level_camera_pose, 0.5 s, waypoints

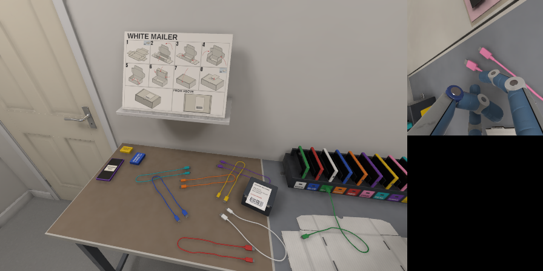R 910 669 256, 57 79 24, -72 62 -31, 23, tips 0 28 101, 14 7 146, -13 7 147. Base. Camera 719, 0 60 80, 100 0 0
R728667314557579524428562469023t500500500i500500500m500500500 B500500500

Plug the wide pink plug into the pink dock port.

R724667312557578525428562468023t500501501m500499500
